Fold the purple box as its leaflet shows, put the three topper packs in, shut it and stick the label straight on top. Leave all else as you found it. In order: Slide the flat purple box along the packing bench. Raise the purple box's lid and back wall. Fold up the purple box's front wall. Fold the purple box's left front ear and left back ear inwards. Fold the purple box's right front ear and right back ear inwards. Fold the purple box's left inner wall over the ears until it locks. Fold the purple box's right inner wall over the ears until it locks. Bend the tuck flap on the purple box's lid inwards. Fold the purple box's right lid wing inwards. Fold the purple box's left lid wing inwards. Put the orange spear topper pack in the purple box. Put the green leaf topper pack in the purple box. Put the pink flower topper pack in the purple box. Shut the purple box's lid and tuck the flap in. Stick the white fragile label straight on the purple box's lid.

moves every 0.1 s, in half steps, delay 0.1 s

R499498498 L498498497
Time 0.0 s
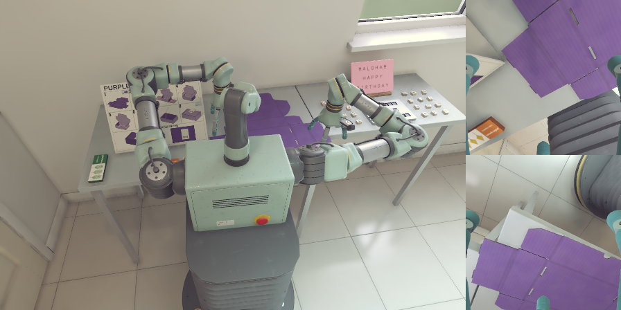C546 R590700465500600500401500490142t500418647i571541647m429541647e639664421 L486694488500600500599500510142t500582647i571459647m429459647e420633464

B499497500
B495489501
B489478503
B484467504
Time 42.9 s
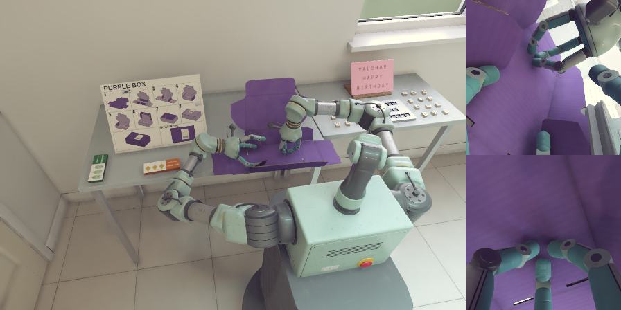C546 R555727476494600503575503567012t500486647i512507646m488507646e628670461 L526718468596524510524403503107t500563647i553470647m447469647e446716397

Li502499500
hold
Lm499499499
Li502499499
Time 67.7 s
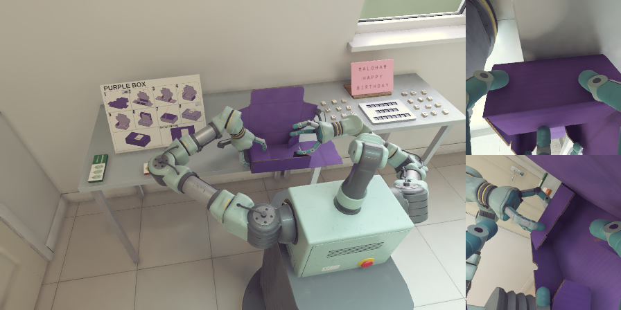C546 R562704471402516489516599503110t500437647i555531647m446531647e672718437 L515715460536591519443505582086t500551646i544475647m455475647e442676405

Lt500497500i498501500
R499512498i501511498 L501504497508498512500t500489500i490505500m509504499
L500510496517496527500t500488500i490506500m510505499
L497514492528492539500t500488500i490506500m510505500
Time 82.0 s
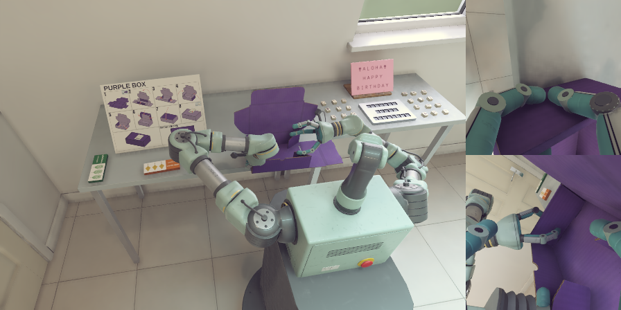C546 R562704471402517489516599503110t500437647i555532647m445532646e672718437 L514724459482583552442448563017t500514644i509500642m476486645e456666419

L502492503502500477500t500488494i485504491m518512491
Ri500510498 L501492502504502476500t500487494i484504491m518513491
Rm499506500 L500492500505502478500t500487493i483504490m518513490
L502492499504502483500t500486493i482505489m518513490
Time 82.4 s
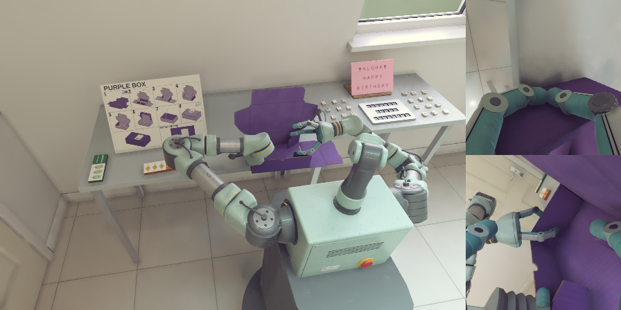C546 R562704471402517489516599503110t500437647i555532647m445532646e672718437 L514723459492584553436455562012t500511643i507501642m480486644e450671414

Lt500485492i481506488m518514489
L503494501501500494500t500485492i480506487m519514489
Rm500505499 Lt500484491i479507486m519515488
Rm501505499 Lt500483490m521515487
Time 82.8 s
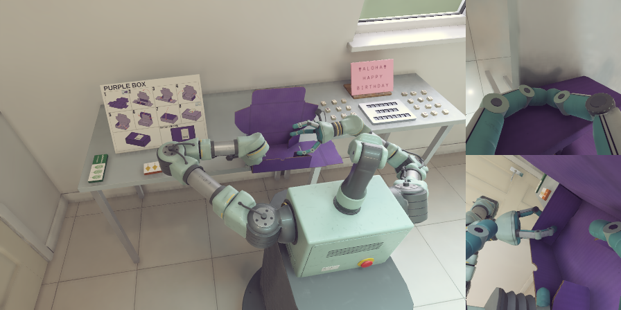C546 R562704471402517489516599503110t500437647i554531647m444532647e673718437 L514723459497584554434458562008t500510643i506501642m483488644e448672412

Lt500483490i478508485m520515487
Lt500482489i477509483m520514486
Lt500481489i476510482m518513487
R498510497t500502499i498506499m502503499 Lt500482489
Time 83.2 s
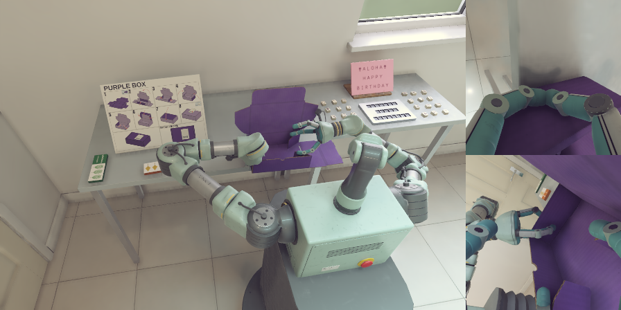C546 R562704471402517489516599503110t500437647i554531647m445532647e673718437 L514723459497584554433458562004t500509643i506500642m488491642e448672412

R492480484t500510500i490496500m509496500 Lt500485492i479508487m514511491
R484444468494500502500t500511500i489494500m510494500 Lt500487493i482507489m511509493
R477428453477506494500t500510500i489494500m510493500 L504496500t500488494i483506491m510508494
R477438446453514483500i490493500m510493500 Lt500492496i489503494m505505496
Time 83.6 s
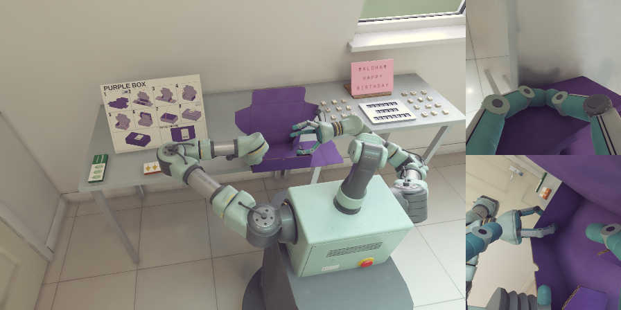C546 R561700468402517489517599501092t500446647i546528646m453528647e673715439 L515723460498584554434458562004t500509644i505500643m487491643e448672412

R484466453429524472500t500504500i490493500m510494500 Lt500494497i491502496m503504498
R494486468413534468500t500504500i490493500m510494500 Lm503504498
R501498483404542467500t500507500i490494500m510494500 Li491503496
R505504490402548466500t500512500i490494500m510494500
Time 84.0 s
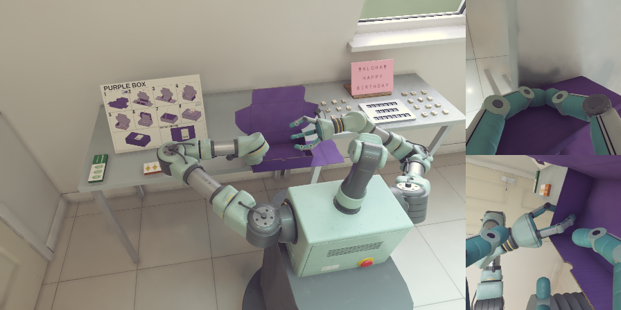C546 R558694461404528494528587461071t500452647i535520646m464521647e675704442 L515722459498584554434458562005t500509645i505499643m485490644e448672412

R505506492400554467500t500512500i490494500m511494500
R506506494401560469500t500512500i490494500m511494500
R504508495399568470500t500512500i490494500m511494500 Lt500494498i492502497m504504498
R502508499399574473500t500512500i490494500m511494500 Lt500497499i495500499m501502500
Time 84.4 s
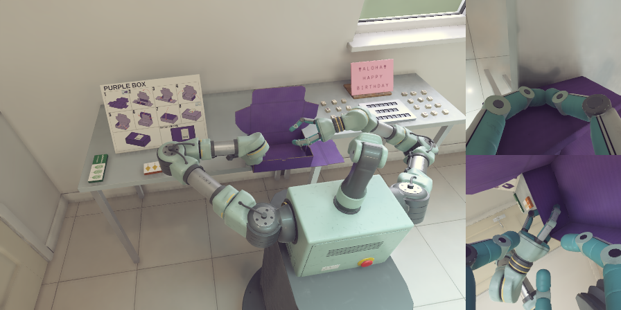C546 R559697461412547503517538409040t500468647i522513647m478513647e675695445 L515723459498584554434458562005t500509645i505499644m485490644e448672412

R495508503398578475500t500512500i495498500m505497500
R484506513400582479500t500512500i495498500m505497500 Lt500496498i494501498
R473506517403584482500t500502499i497498499m504498499 Lt500495498i493502497m504503498
R465504520403586487500t500501500i499499500m501499500 Lt500493497i491503496m505505497
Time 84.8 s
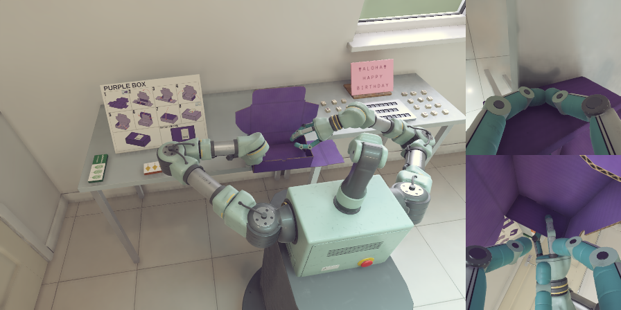C546 R558698462421561509479488403022t500480647i516510647m484510647e667689450 L515722459498584554434458562007t500509646i505499645m484489645e448672412

R469504515424570492500t500502499i498498499m503498499 Lt500492496i490504494m508506496
R481500508455542496500t500509497i492495496m508495496 Lt500491495i488505493m509506495
Rt500502500i499499500m501499500 Lt500492496i490504494m507505496
Rt500501500i498499499m502499499 Lt500496498i495501498m502502499
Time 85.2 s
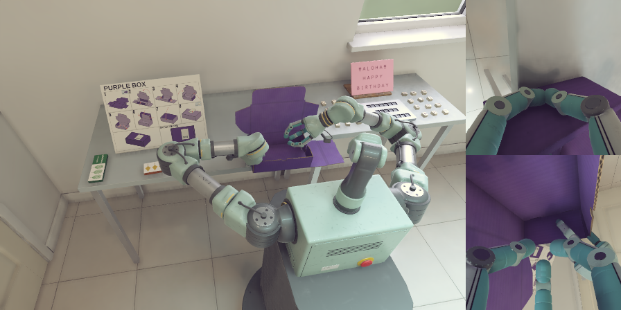C546 R554700465428569511446455429010t500485645i511506644m490506645e660688454 L514723459498584554434458562005t500509646i505499645m485490645e448672412

R501498497t500504499i494497498m506497497
R501498497500500500500t500499501i501501501m499500501
R499496498496506500500t500503498i496498498m504498498 Lt500495498i494502497
R496496500486516500500t500498502i505503503m494503503 L501498497t500494497i492503496m505504497
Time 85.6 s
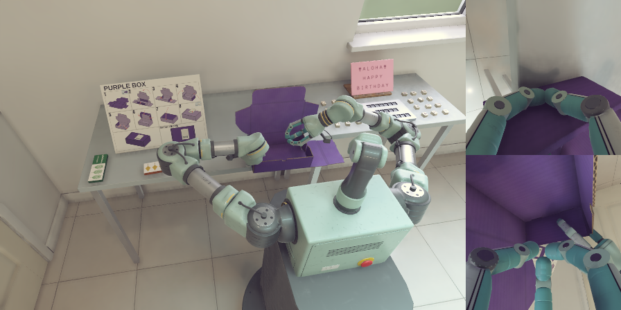C546 R554700465428569511446454430008t500485645i510506644m491505644e660688454 L515723459498584554434458562006t500509646i505498645m484489645e448672412

R476498506463538502500i504502502 Lt500493497i490504495m506505497
R473500506461538502500 Lt500491496i489505494m508506496
R479502504472528501500 Lt500493496i491504495m506505497
Lt500496498i494502497m503503499
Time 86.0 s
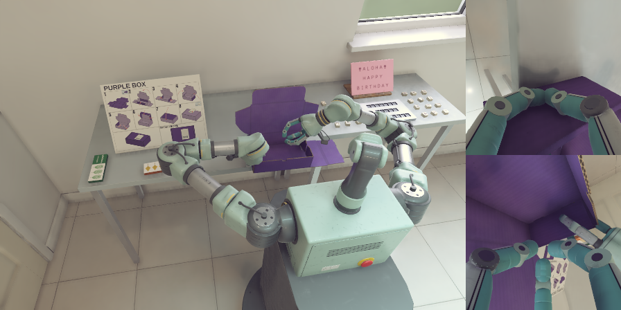C546 R550700466430570511435443449015t500484647i513508646m487507646e655688456 L515723459498584554434458562005t500508646i505498645m485490645e448672412

hold
Lt500495498m503503498
R499498498498502501500 Lt500494497i492503496m504504497
R496498500493508500500 Lt500493496i491504495m506505496
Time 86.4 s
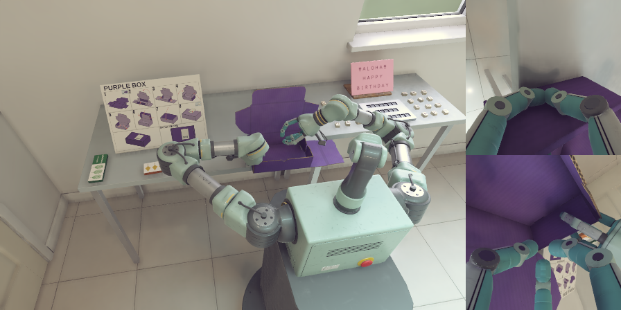C546 R550700466430571511434442452015t500484647i514508647m486508647e654688456 L515723459498584554434458562006t500509646i505498645m484490645e448672412

R491498501490510499500 Lt500491495i488505493m508506495
R493498500493508500500 Li489505494m507506496
R497498499 Lt500495498i493503497m503503499
hold
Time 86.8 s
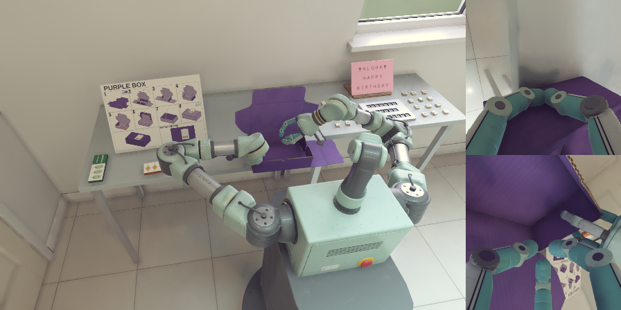C546 R549700467431571511432440458015t500484647i514508647m486508647e653688457 L514723459498584554434458562005t500508646i505498645m485490645e448672412

hold
R501498497498502501500 Lt500494497i492503496m505504498
R499498498497504499500 Lt500492496i491504495m507505497
R496498500493506500500 Lt500491495i489505493m508506495
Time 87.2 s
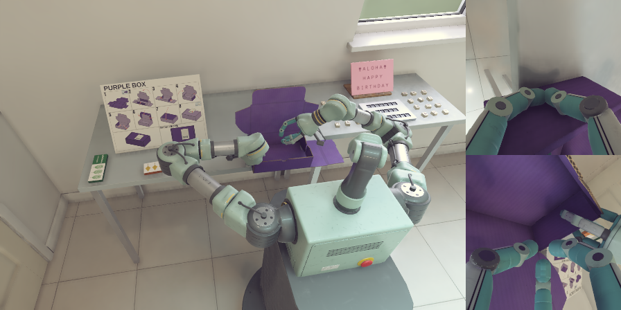C546 R549700467430571511432440459015t500484647i514508647m486508647e653689457 L515723459498584554434458562006t500509646i505498646m484490645e448672412

R496498500 Lt500490495i487506492m510507495
R497498499496504500500 Lt500494497i492503496m504504498
Lt500495497i493503496m503503498
hold
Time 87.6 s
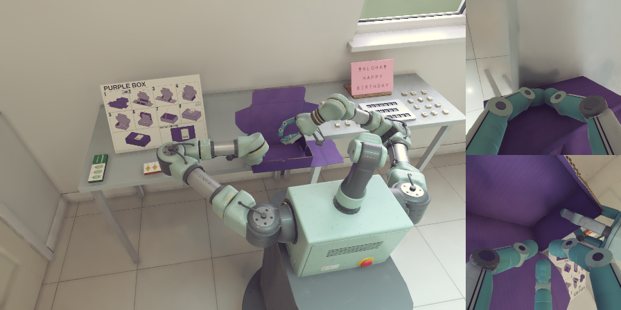C546 R548700467431571511431439463015t500484647i514508647m486508647e652688457 L515723459498584554434458562005t500508646i505498646m485490645e448672412

hold
R497498499496504500500 Lt500493497i492503496m505504498
R487500501489512502500 L502498499t500492497i490504495m507505497
R469502503481518508500 Lt500490495i488506493m509506495
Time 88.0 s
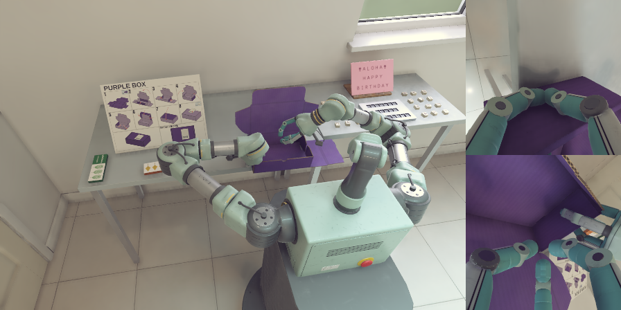C546 R548700467431571511430437466015t500484647i514508647m486508647e651689457 L515723459498584554434458562005t500508646i505498646m484490645e448672412

R471502502
Lt500495497i493503496m504504498
hold
Lt500494497i492504496
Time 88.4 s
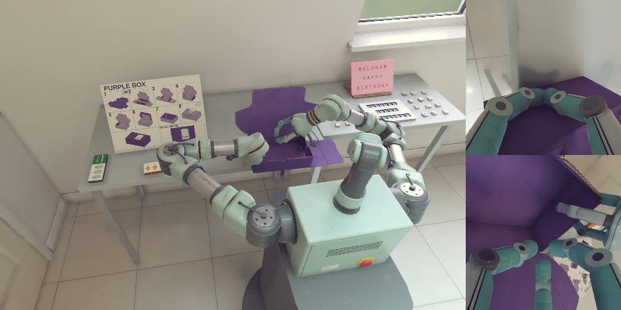C546 R544701468429570511430433474015t500484647i514508647m486508647e648691458 L515723459498584554434458562006t500509646i505498646m484490645e448672412

R496498498498502501500 Lt500494497i493503496
R484500501493506504500
R468504502487512509500
R459506503482516512500
R447506503479516519500
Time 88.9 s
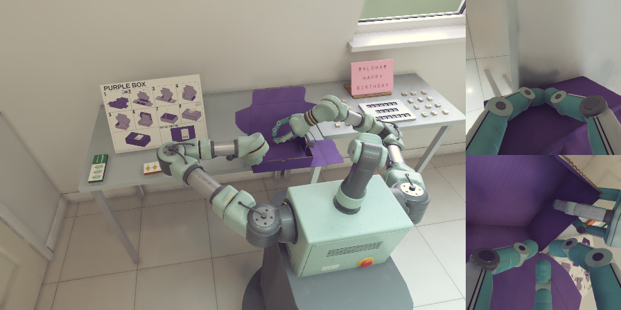C546 R540702468427568510431429482015t500484647i514508647m486508647e644694458 L515723459498584554434458562006t500509646i505498646m484490645e448672412

R421510503475510535500 L501500497
R391512504476504547500 L502502499t500493496i491504495m506504497
R368512509476502544500 L502504499t500494497i493503496m504504498
R374508512481502529500 L502504499i492503496m505504498
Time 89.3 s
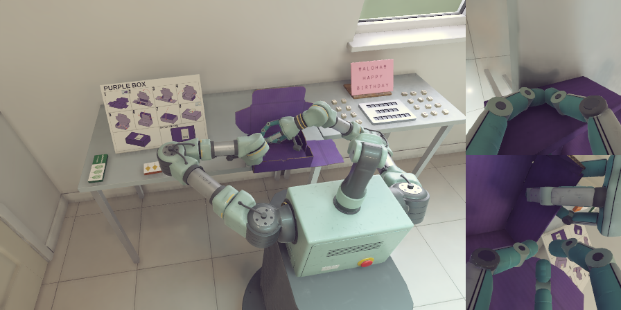C546 R520703469414550504450414498015t500484647i514508647m486508647e633708456 L515723459498584554434458562005t500509646i505499646m484490645e448673412

R414512508 Lt500492496i491504495m506504497
R459522503494500506500 Lt500491496i489505494m508505496
R493528500 Lt500490495i488506493m510506495
R503530501 Lt500489494i486507491m511507494
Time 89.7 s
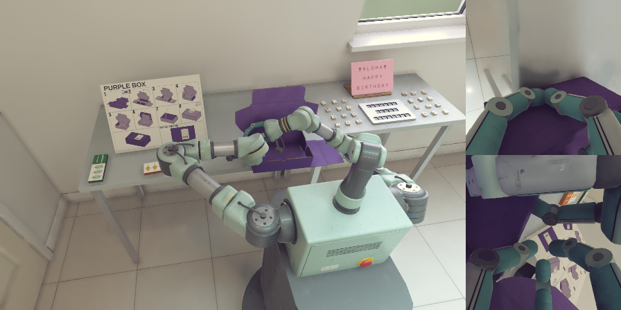C546 R512706470412547502453412501014t500486646i514508647m486508647e623713455 L515723459498584555434458562005t500508646i505499646m485491645e448673412

R504532500 Lt500487493i484508490m513508494
R502534499t500494502
R502530499t500489504
Rt500484506 Lm513507493
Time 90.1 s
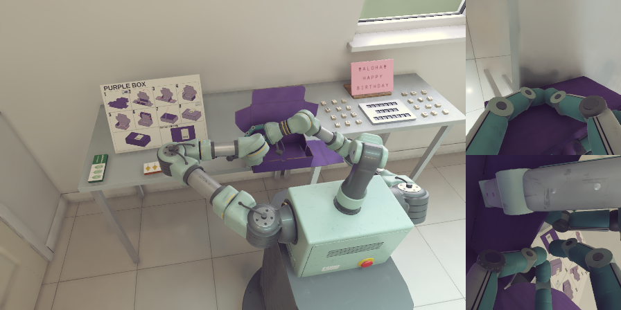C546 R512709470411546502454411501007t500497640i514508647m486508647e624716454 L515723459498584555434458562004t500508646i505499646m485491645e448673412

R499520498t500480509
Rt500476510
Rt500473511 Lm513508493
Rt500470511
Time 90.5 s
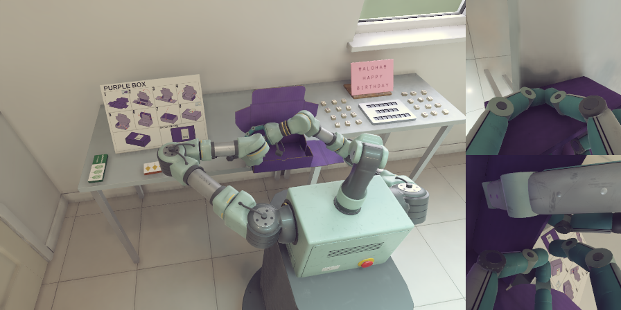C546 R512709470411546503454411500007t500497640i514508647m486508647e624716454 L515723459498584555434458562004t500508646i505499646m485491645e448673412

Rt500468511
Rt500467511
R504512500t500465510 Lt500491496i489505494m509505496
R517480501t500464510 Lt500498499i497501499m502501499
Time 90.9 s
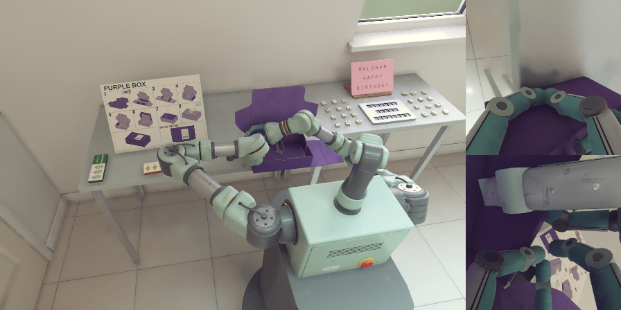C546 R512708470411546503454411500011t500491644i514508647m486508647e624715454 L515723459498584554434458562005t500509647i505499646m485491646e448673412

R539452498t500463509 Lt500501500i501499500m499500500
R577444493t500466507 Lt500502500i502499500m498499500
R610450486e595474503 Lt500503499i503499499m498499499
R629458478t500497501 Lt500506500i506497500m496498500
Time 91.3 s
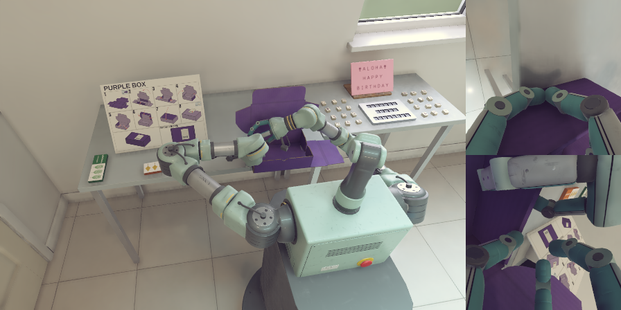C546 R522701470412547502453412501034t500457652i514508647m486508647e632711456 L514724459498584554433459562010t500511647i507498646m482489646e448673412

R621462477t500521496 Lt500514499i515491500m488493500
R581474481t500526495 L502496496t500512500i514491501m489494501
Rt500521495 Li510492501m494497501
R509494496 Lm500501500
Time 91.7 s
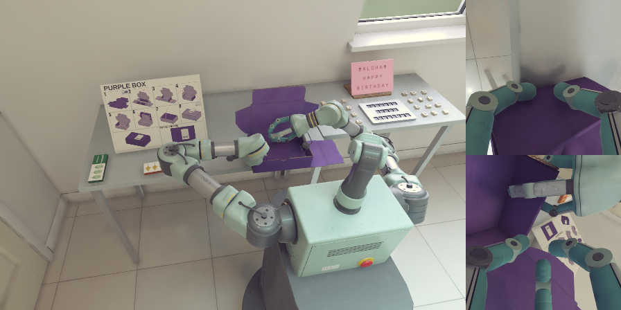C546 R538696467411546502454411501017t500481647i514508647m486508647e646709454 L515724459498584554433458562037t500524647i520489646m472484646e448673412

Lt500501500i502498500m504503500
Lm506503500
hold
hold
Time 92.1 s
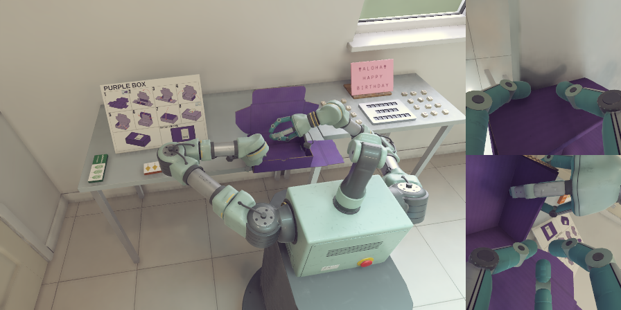C546 R538696467412547502453411501016t500484647i514508647m486508647e646709454 L515724459498584554433458562035t500525646i522488646m477487646e448673412

R503498498 L503496498
R505496497 L506494498
hold
L503496498
hold
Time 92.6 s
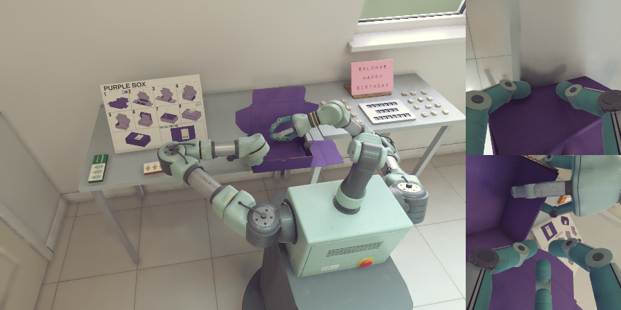C546 R538696467412547502453411501016t500484647i514508647m486508647e646709454 L515723459498584554434458562034t500525646i522488646m478487646e448673413

hold
R536496472502502499500t500492500i507504500m493504500 L496462493t500509500i507496500m492496500
R572492449t500484500i515509500m486509500 L492424491t500511500i509494500m490495500
R607492430500504500500t500476500i521512500m479512500 L493390490
R619494433500504500500t500474500i524514500m476514500 L501386494i505497500
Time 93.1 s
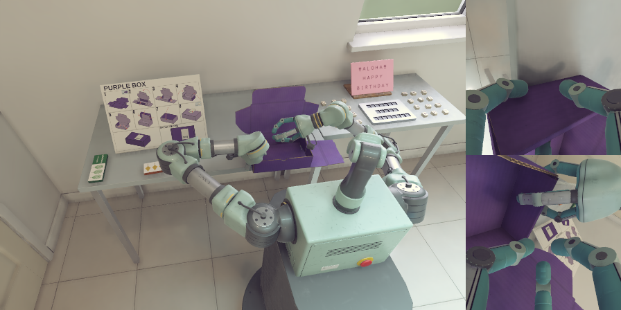C546 R545695462412547503453412501035t500473647i522512647m478512647e655709451 L514716458498584554433458562049t500533647i528484646m472484647e447667411

R624500446498504501500t500480500i519511500m481511500 L517404504492492495500
R627506461499504503500 L531428515484484486500
R629512471499504506500 L548462526470470476500
R630518476500504507500i502501500 L558490534462458467500
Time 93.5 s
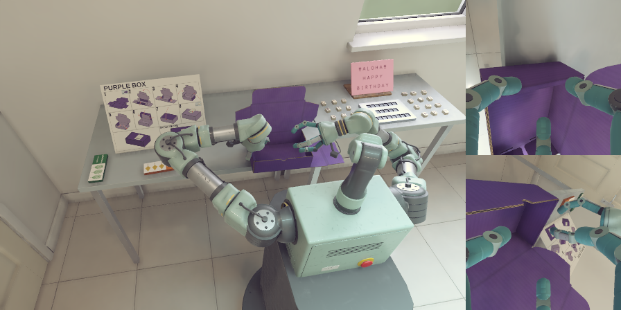C546 R568696453411546506455411503083t500450647i543525647m457525647e675711439 L518701460499588548427467559056t500536647i531482646m469482647e452659414

R629522478501504509500 L562510536455448467500
R626528481502506511500e623496356 L562518536454444470500
R610530479502506511500e612478356 L555522529458448479500
R593532478501506509500 L547522522464452488500
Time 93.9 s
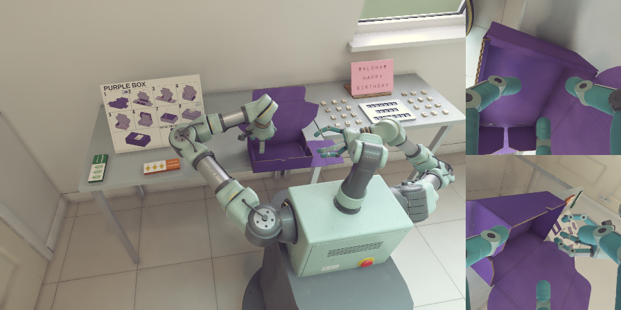C546 R588700450409541509459409504085t500450647i544525647m457525647e697712415 L527703465504596526409493542056t500536647i531482647m469482647e463662425

R579534478501506509500 L540524517470458493500
R567540478500506507500 L530532514475464497500
R557548477500506507500e530512402 L524542511480470499500
R549554476500506507500e506554410 L520550509484476501500
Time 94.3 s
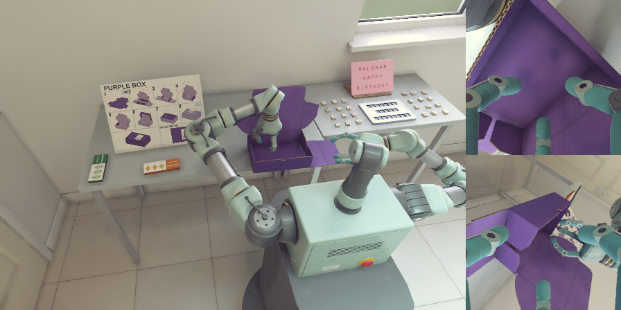C546 R601706447408536513464407504085t500450647i544525647m457525647e708707396 L534708468504600509402502519056t500536647i531482646m469482647e472665431

R547568474501506509500e488588401 L516562506487482501500
R551588469502508511500e477596384 L509582503
R549608466502510511500 L504584500
R544620465502512511500 L499568498
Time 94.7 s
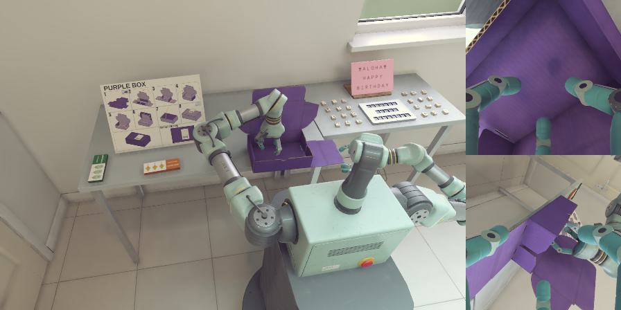C546 R610718443406530516470405505085t500450647i544525647m457525647e705722377 L537719469502600502400502509056t500536647i531482646m469482647e475674434

R530600469501510509500 L498544497
R517562479 L497530499
L499522498
R501504497 L499516498
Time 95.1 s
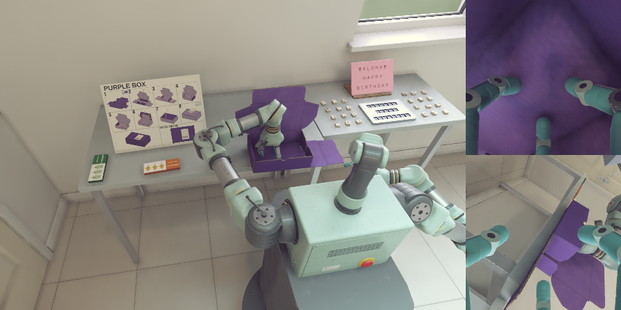C546 R615733439406525522475403505085t500450647i544525647m457525647e700730363 L537727469502600502400502509056t500536646i531482646m469482647e475678434

hold
hold
Lt500499500i498501500m504502499
Lt500495499i493504499m508504498
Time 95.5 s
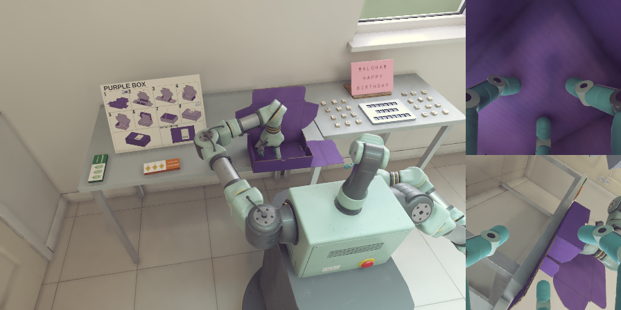C546 R615734439406526521475403506085t500450647i544525647m457525647e700729363 L537727469502600502400501509056t500536646i531482646m469482646e475678434

Lt500492499i490506498m511506497
hold
R496496500 L499514498501500497500m504502499
Lt500502501i507496502m491495502
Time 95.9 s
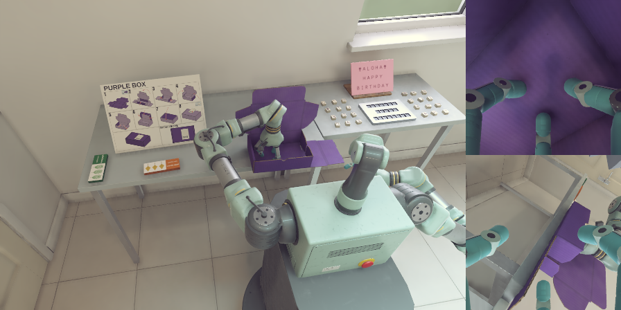C546 R615734439406526521475403506085t500450647i544525647m457525647e700729364 L537727469501600502400501508040t500533645i523487644m479488644e475677434

Lt500504502m490494503
hold
Lt500504502i508495502
R497498499 Lt500503502i507495502
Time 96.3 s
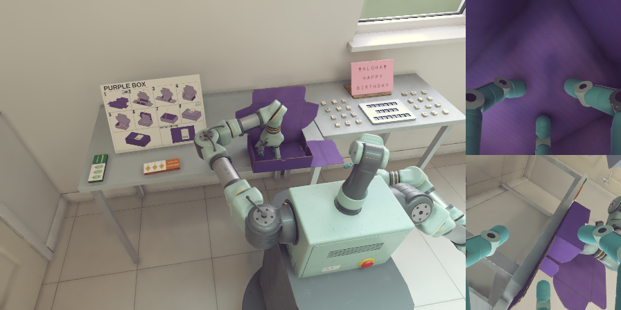C546 R615734439406526521475403506085t500450647i544525647m457525647e700729364 L537727469501600503400501508050t500535646i527485645m471483646e475677434

R497500499 Lt500503502i507495502m498499500
R498516504 Li507495502
R497534509 Li507495502
R496546517 Lt500504502i507495503
